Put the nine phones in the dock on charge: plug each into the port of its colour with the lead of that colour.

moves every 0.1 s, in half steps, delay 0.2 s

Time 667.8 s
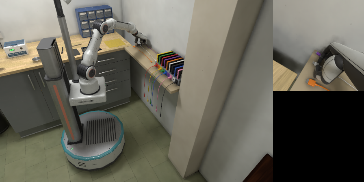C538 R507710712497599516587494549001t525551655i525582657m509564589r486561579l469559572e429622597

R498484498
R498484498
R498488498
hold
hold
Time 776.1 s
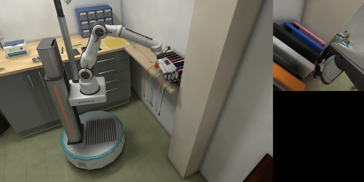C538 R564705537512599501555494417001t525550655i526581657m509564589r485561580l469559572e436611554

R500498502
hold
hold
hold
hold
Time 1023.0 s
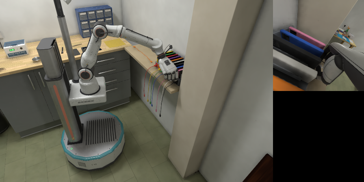C538 R567704539519598508546498411001t522550656i526580658m509565588r486562579l468560572e437612554

hold
hold
R496498498
R492498497t500511495i502490495
R485496493i502491495
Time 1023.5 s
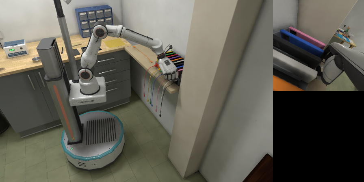C538 R567704539519598508546498411001t522550656i526580658m509565588r486562579l468560572e437612554

R483496493t501510495
R483496493t502509496i502492496
R483498493i501492496
R483498491i501493496
R483498491t502508496
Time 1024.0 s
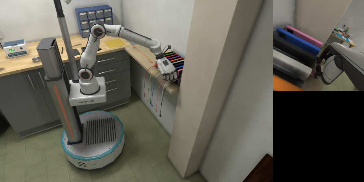C538 R564704538520598508546498411001t521550656i526580658m509565588r486562579l468560572e434611554

R485496493
R488496495
hold
hold
hold
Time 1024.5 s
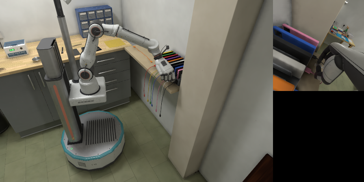C538 R561704536519598508546498411001t521550656i526580658m509565588r486562579l468560572e431609553

hold
hold
R496496498
R494492498498500500500
R488486497
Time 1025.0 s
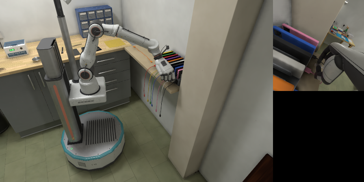C538 R561704536519598508546498411001t521550656i526580658m509565588r486562579l468560572e431609553

R484480495496502502500
R481476493494502502500
R480474496494502502500t502509496
R477470494494502502500t502508496
R475468492496502502500
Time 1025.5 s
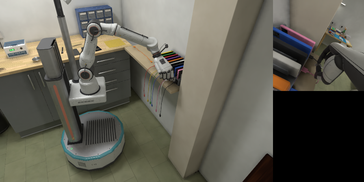C538 R557700535518598505545496411001t521550656i526580658m509565588r486562579l468560572e428608553

R475466492496502502500t502509496
R477462492498500502500t502508496
R477458492t502509496
R475454488t502508496
R475454488
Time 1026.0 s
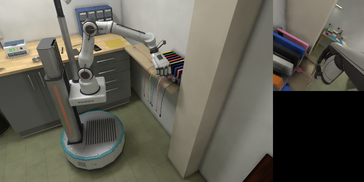C538 R551691532517599501544493411001t521550656i526580658m509565588r486562579l468560572e422606553

R475454490
R475454490
R475452490
R477452490
R479454490
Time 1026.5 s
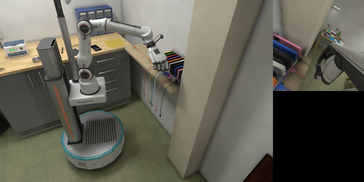C538 R545678529517599501544494411001t521550656i526580658m509565588r486562579l468560572e413605553

R479454490
R479452492
R481450491
R483452491
R483450491
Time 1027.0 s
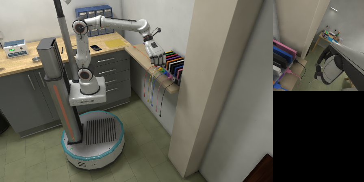C538 R539666527517599501544494411001t521550656i526580658m509565588r486562579l468560572e407604552

R483452491
R483450491
R485452493t502509496
R485454493t502508496
R487462493
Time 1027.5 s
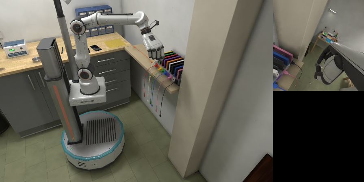C538 R535653524517599501544494410001t521550656i526580658m509565588r486562579l468560572e403603552

R492476495
R496486498
R498492498
hold
hold
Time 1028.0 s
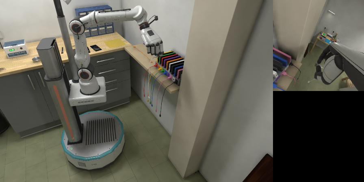C538 R533645523517599501544494410001t521550656i526580658m509565588r486562579l468560572e402603552

R498500500
hold
hold
hold
hold
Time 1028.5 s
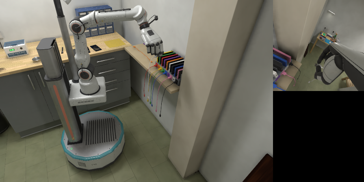C538 R533645523517599501544494410001t521550656i526580658m509565588r486562579l468560572e402603552

hold
hold
hold
hold
hold
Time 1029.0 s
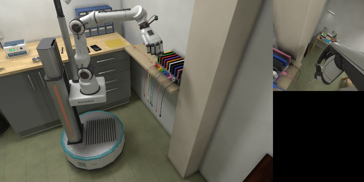C538 R533645523517599501544494410001t521550656i526580658m509565588r486562579l468560572e402603552

hold
hold
R496494504500498500500
R495488510500496500500
R492476521500492500500
R490466531500488500500
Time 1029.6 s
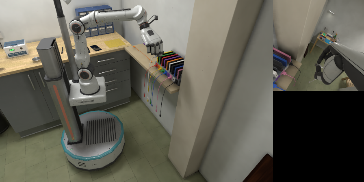C538 R533645524517599501545494411001t521550656i526580658m509565588r486562579l468560572e402603552

R487452541500486500500
R482444550500482500500
R481436558500478500500t502509496
R479430564500476500500t502508496
R479428566500476500500t502509496i501492496
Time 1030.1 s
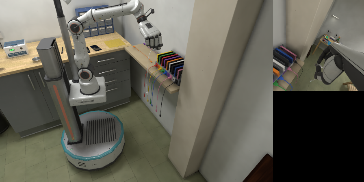C538 R530635533516599503554493416001t521550656i526580658m509565588r486562579l468560572e398603552

R479430566502476502500t502510495i501491495
R483438564502476502500t502512495i502490495
R487444561502476500500t502513494i502489494
R491454561502478500500t502514493i502488493
R497466560502480502500
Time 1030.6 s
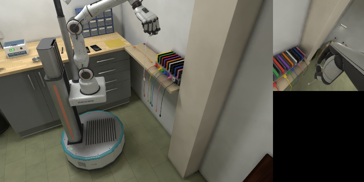C538 R524617550515599505571493430001t521550656i526580658m509565588r486562579l468560572e397603552

R503478560502480502500
R509488557502482500500
R511496555502482500500
R513498555502482500500
R513498555502484500500
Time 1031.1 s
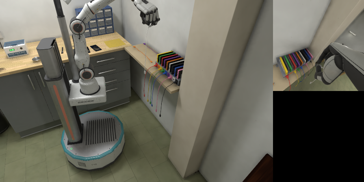C538 R523608567513599508583493445001t520550656i526580658m509565588r486562579l468560572e401603553

R513500555502484500500
R512500553502484500500t502513494i503488494
R512500553502482500500t502514493i503487493
R512498553502482498500
R513500555502484498500t501514493i501488494
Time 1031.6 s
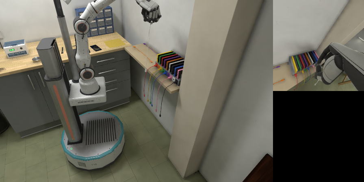C538 R527608583511599510591494458001t521550656i526580658m509565588r486562579l468560572e407604555

R513500555502484500500
R513500555502484500500
R512500553502484500500
R512498553502482498500
R512498553502482498500
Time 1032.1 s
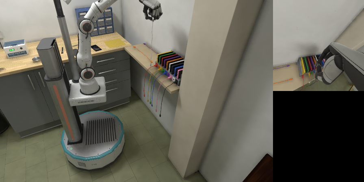C538 R530609598510599512596494473001t519550656i526580658m509565588r486562579l468560572e413605558

R512498553502484500500
R513500555502484500500
R513500555502484500500
R513498555502484500500
R512498553502484500500i503487492
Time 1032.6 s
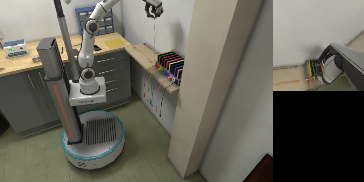C538 R533609613507599513599494488001t519550656i526580658m509565588r486562579l468560572e421607564

R512498553502482500500
R512498553502482498500
R510498549502484498500t503512494i502489494
R508498544502486500500t503514493i502488493
R507498536502490500500
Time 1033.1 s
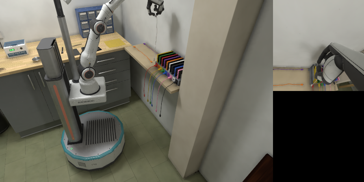C538 R537609629505599514600494504001t519550656i527580658m509565588r486562579l468560572e431612571

R506498528500492500500t503513494i501489494
R503498518500494500500t503509496i500492496
R503498510502496500500t503508496i500493496
hold
hold
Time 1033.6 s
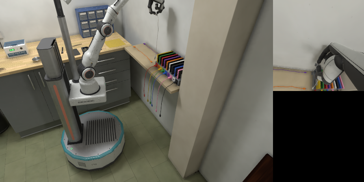C538 R539609639504599514599494514001t520550656i526580658m509565588r486562579l468560572e441618579

hold
hold
hold
hold
hold
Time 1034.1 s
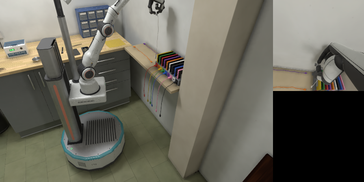C538 R539609639504599515599494514001t521550656i526580658m509565588r486562579l468560572e441619579

hold
hold
hold
hold
hold
